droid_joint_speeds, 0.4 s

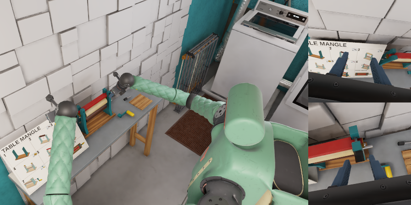R joints 28 50 -18 112 -143 92 43, 792 -474 1012, 50 -15 -85, -30 -95 0, 44. L joints 69 25 -59 101 46 -77 -144, 906 -38 1173, 63 -33 -70, -46 -89 0, 53. Torso joints 752. Base. Camera 270 654 2090, 15 -73 -67, -94 -31 11

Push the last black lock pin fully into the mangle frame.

[-0.10, 0.03, 0.07, 0.12, -0.05, 0.16, 0.28, 0.60, 0.00, 0.00, 0.00, -0.01, 0.00, 0.00, 0.00, 0.52, 0.000, 0.001, 0.000, 0.000]
